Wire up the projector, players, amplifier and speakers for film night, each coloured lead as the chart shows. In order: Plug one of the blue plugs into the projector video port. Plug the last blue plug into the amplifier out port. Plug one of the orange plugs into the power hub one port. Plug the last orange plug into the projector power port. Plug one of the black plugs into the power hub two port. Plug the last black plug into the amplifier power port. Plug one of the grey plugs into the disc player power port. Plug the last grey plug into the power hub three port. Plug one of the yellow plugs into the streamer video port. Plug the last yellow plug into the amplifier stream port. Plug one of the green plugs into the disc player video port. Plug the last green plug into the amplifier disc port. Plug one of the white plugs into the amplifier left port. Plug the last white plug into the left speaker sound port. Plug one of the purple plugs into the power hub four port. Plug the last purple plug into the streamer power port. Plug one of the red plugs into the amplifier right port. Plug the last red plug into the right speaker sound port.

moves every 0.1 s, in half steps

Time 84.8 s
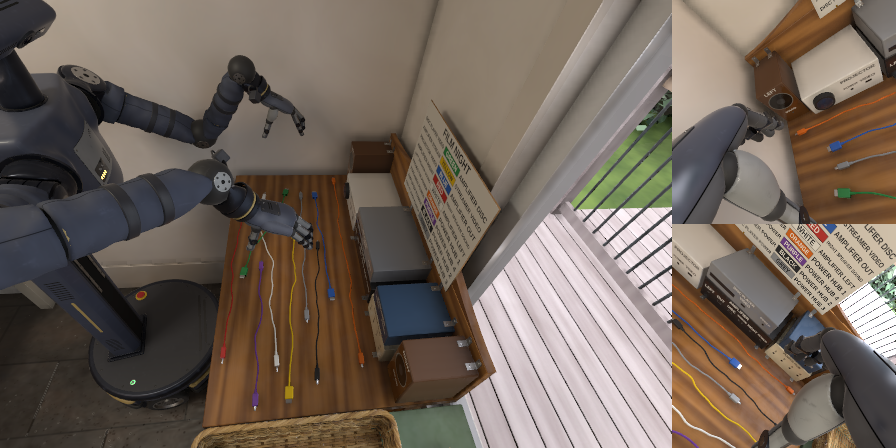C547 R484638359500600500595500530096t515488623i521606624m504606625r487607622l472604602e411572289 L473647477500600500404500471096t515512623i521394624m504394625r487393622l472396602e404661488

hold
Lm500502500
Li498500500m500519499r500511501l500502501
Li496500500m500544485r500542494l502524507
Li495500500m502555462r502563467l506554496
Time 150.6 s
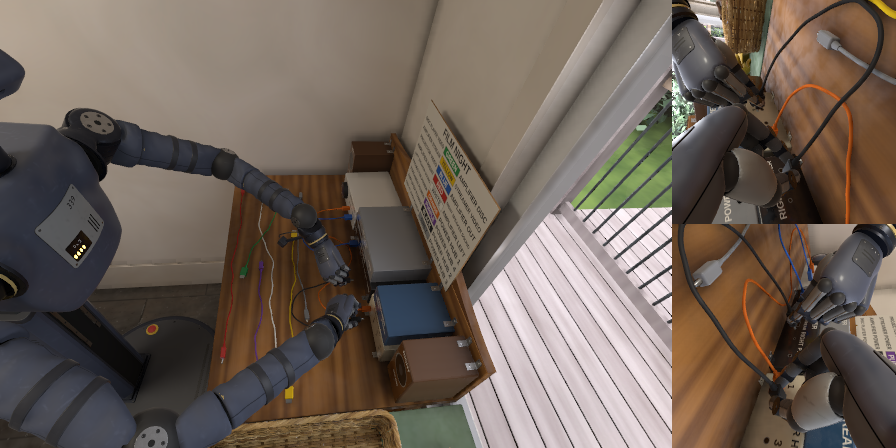C547 R532704348563577514487493599001t514535624i517557626m507545562r490543556l478542551e448646268 L526704380564576507489500599001t515464624i517442626m507455563r490457556l478458550e431659447

R522542505499498498500t502514496i502486495
R521514504t503513496i502488496 L499500498i501513495
R514500502t503516495i503485494
Rt503513496i502487495
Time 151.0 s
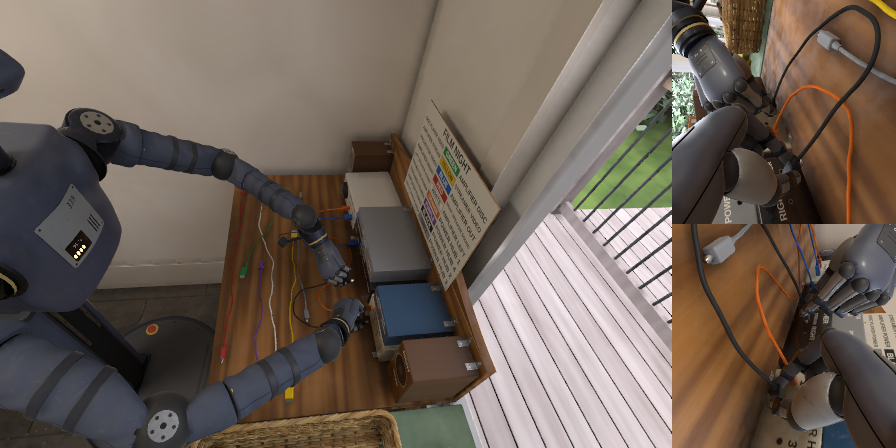C547 R536708348563576514486494599001t514535624i517557626m507545562r490543556l478542551e449651275 L526704380564576507489500599001t516465625i516442626m507455563r490457556l478458550e431659447

hold
hold
hold
R504496502500504500500
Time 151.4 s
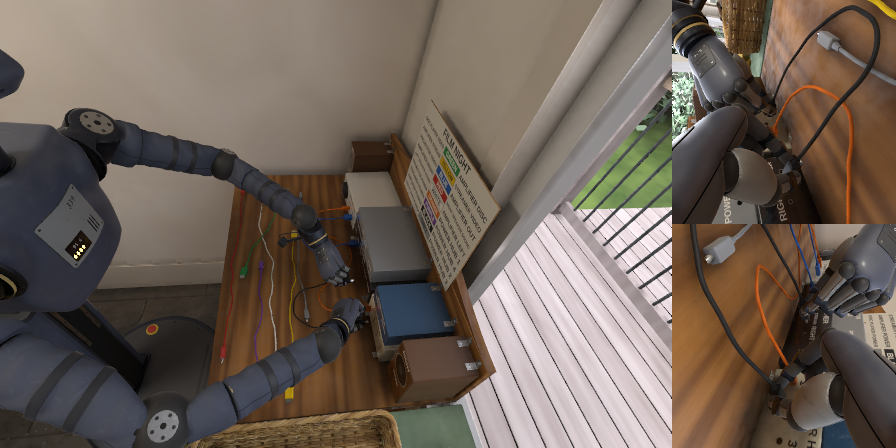C547 R536708348563576513486494599001t514535624i516557626m507545562r490543556l478542551e449651275 L526704380564576507489500599001t516465625i516442626m507455563r490457556l478458550e431659447

R507494502502506499500
R507494502502504499500
R508498501500504500500
R506498501
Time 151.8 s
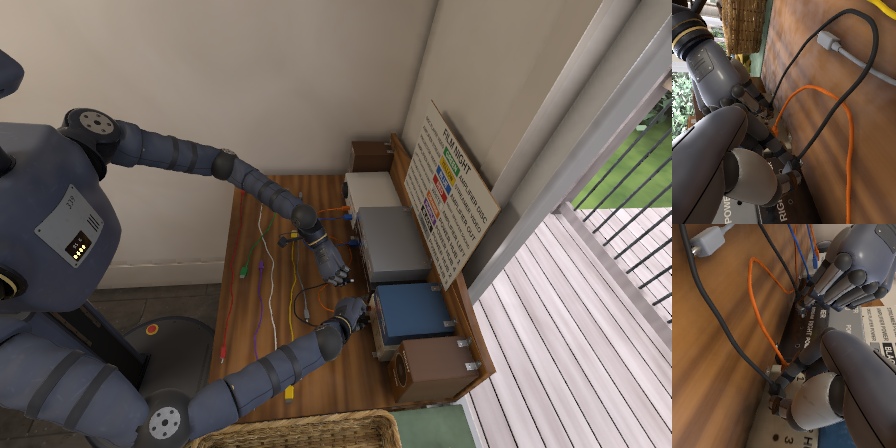C547 R538707349564576512490493599001t514535624i516557626m507545562r490543556l478542551e449650276 L526704380564576507489500599001t516465625i516442626m507455563r490457556l478458550e431659447

hold
hold
R502498499500502500500
R504498499500504500500
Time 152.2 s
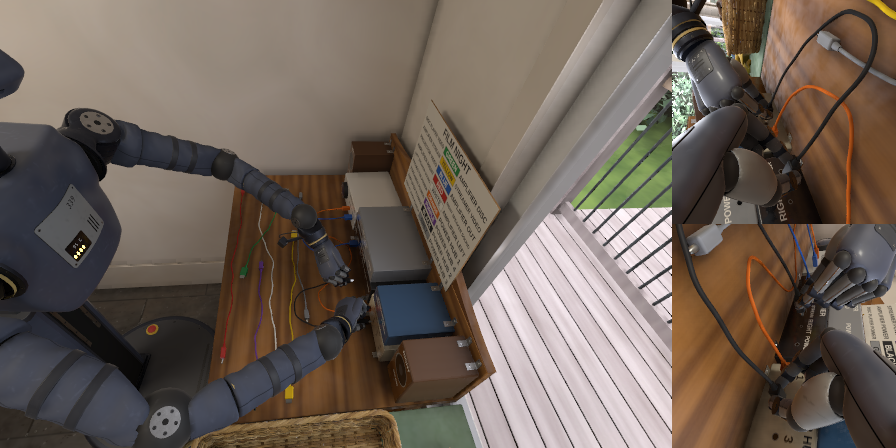C547 R538707349564576511491493599001t514535624i516557626m507545562r490543556l478542551e449650276 L526704380564576507489500599001t516465625i516442626m507455563r490457556l478458550e431659447

R506500501
R507500502
R508500501
R509500498 Lt501487496
